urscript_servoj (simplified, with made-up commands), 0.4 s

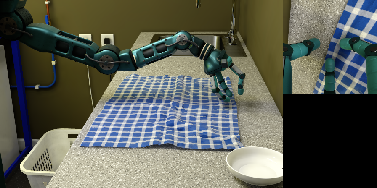R joints 42 62 49 -22 -46 -158, 595 -530 957, 24 -40 -89, -46 76 -47, 40, tips 0 -28 152, 24 14 152, -24 14 152. Torso joints 563. Camera -425 -1362 1432, 57 75 -34, 79 -62 -3
servoj([0.7327, 1.0796, 0.8555, -0.3831, -0.8066, -2.7560])
rq_move(186)
set_thumb([0.000, -0.028, 0.152])
set_index([0.024, 0.014, 0.152])
set_middle([-0.024, 0.014, 0.152])
set_torso([0.563])

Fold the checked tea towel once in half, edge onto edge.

servoj([0.7414, 1.1281, 0.6605, -0.4355, -0.6710, -2.6822])
rq_move(185)
set_thumb([0.000, -0.029, 0.152])
set_index([0.025, 0.014, 0.152])
